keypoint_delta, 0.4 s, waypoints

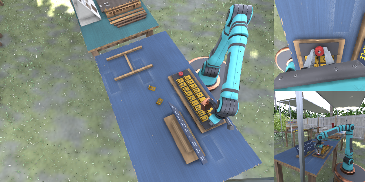R 366 1019 330, 0 100 0, -83 -1 -55, 28. Base. Camera 1918, -9 87 49, 99 10 0

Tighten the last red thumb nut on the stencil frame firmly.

R500500500512501508489501492 B500500500
